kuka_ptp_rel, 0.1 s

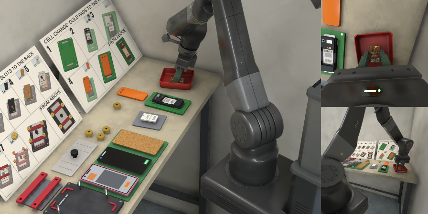R joints 21 39 90 21 42 -66, 530 -187 21, 25 16 -95, 52 -85 0, 33. Torso joints 432. Camera -565 1075 1144, 55 -58 -60, -74 -67 -3

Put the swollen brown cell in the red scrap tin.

PTP_REL {A1 -0.03, A2 0.08, A3 0.05, A4 0.04, A5 -0.12, A6 -0.04}
GRIP(42.9)
